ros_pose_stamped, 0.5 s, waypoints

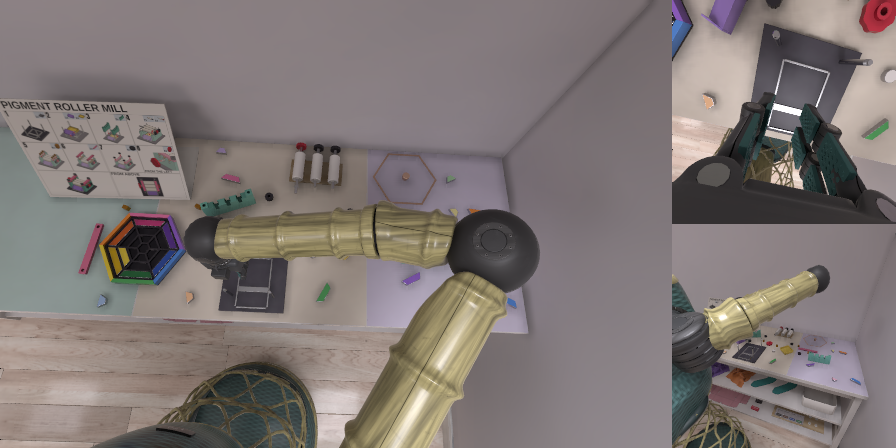R 523 35 148, 0 1 -100, 12 -99 -1, 32. Base. Camera 367 -207 1000, 36 2 -93, 19 -98 5
pose: {position: {x: 0.5228, y: 0.0352, z: 0.1485}, orientation: {x: -0.998, y: -0.060, z: -0.002, w: 0.006}}
gripper: {position: 0.0321}
base: {forward: 0.0000, left: 0.0000, turn_left: 0.000}

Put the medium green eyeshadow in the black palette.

pose: {position: {x: 0.5260, y: -0.1356, z: 0.1399}, orientation: {x: -0.998, y: 0.067, z: -0.001, w: 0.000}}
